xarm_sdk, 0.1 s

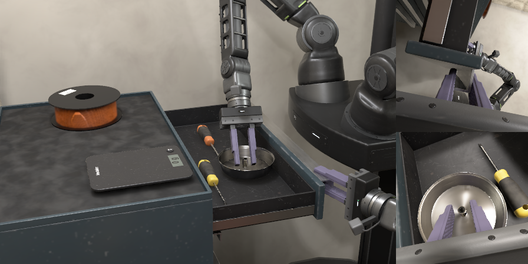R 373 49 33, 11 63 -77, 99 -16 0, 32. L 257 245 64, 35 -94 0, 0 0 100, 24. Camera 815 1257 665, -23 -89 -39, -97 26 -2
right.set_servo_cartesian([373.3, 49.4, 32.9, 179.8, -40.0, 80.9])
right.set_gripper_position(247)
left.set_servo_cartesian([256.7, 245.1, 64.0, 90.0, -0.1, 20.3])
left.set_gripper_position(184)

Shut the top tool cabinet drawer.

right.set_servo_cartesian([373.8, 49.6, 53.7, 179.8, -39.9, 80.9])
left.set_servo_cartesian([256.6, 245.2, 63.4, 90.1, 0.1, 20.0])
left.set_gripper_position(0)
